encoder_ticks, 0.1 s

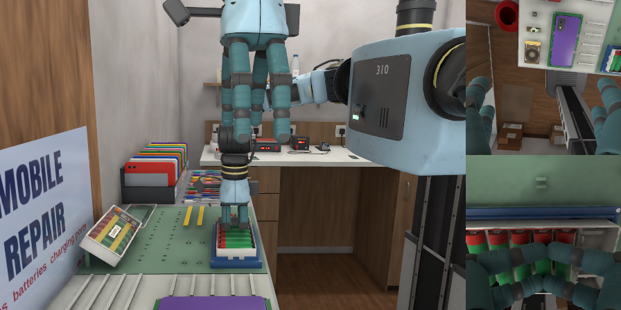R joints 78 37 -100 115 -106 79 -4, 374 -90 24, -1 0 -100, -10 -100 0, 0, tips 18 -4 107, 19 10 107, -19 6 107, -19 -7 107. L joints 119 62 -93 112 -68 106 -37, 403 250 314, 0 0 -100, 0 -100 0, 112, tips 19 66 131, 19 -66 131, -19 -66 131, -19 66 131. Torso joints 780. Base. Camera 467 616 351, -12 -97 -20, -99 12 1
2936,2469,908,3360,841,2944,2006,0,18,-4,107,19,10,107,-19,6,107,-19,-7,107,3407,2753,992,3323,1275,3255,1626,112,19,66,131,19,-66,131,-19,-66,131,-19,66,131,780,0,0,2048

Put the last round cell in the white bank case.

2954,2556,908,3426,824,2945,1994,18,18,-18,109,19,17,109,-19,17,109,-19,-17,109,3409,2754,994,3326,1277,3256,1629,112,19,66,131,19,-66,131,-19,-66,131,-19,66,131,780,0,0,2048
